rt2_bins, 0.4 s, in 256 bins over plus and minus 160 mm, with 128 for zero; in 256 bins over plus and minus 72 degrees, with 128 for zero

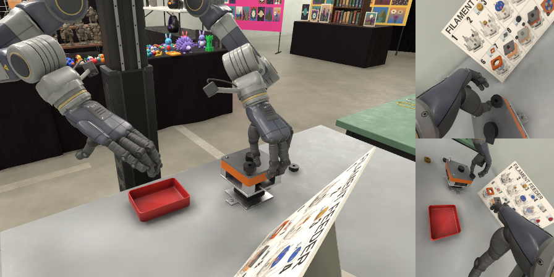R 438 -219 167, 0 0 -100, 73 68 0, 96, tips 15 -36 106, 21 130 107, 4 131 108, -13 131 105, -30 124 85. L 551 66 130, 0 0 -100, -100 0 0, 33, tips 13 -24 124, 24 -72 125, 6 -73 125, -10 -40 66, -21 -39 59. Base. Camera 955 -347 472, -75 49 -44, 55 84 0

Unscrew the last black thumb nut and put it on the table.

0 128 128 128 128 128 128 0 128 128 128 128 128 128 128 128 128 128 128 128 128 128 128 116 116 128 128 128 128 155 128 130 128 128 130 128 128 130 128 128 128 128 128 128 128 128 128 128
